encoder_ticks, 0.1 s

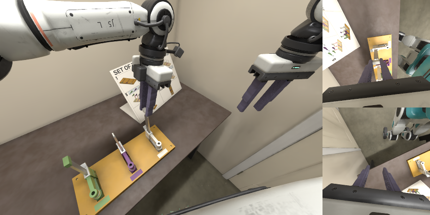R joints 108 80 -82 119 -74 110 -129, 339 -370 1068, 0 0 -100, 15 99 0, 50. L joints 110 -3 -97 70 -67 102 9, 426 -26 1045, -10 20 -98, -89 -45 0, 26. Torso joints 366. Base. Camera 149 -18 1337, 68 -15 -72, -22 -97 0
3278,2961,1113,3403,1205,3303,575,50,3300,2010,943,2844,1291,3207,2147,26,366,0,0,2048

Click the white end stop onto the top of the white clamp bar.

3278,2961,1113,3403,1205,3304,575,50,3297,2011,942,2848,1289,3204,2149,0,366,0,0,2048
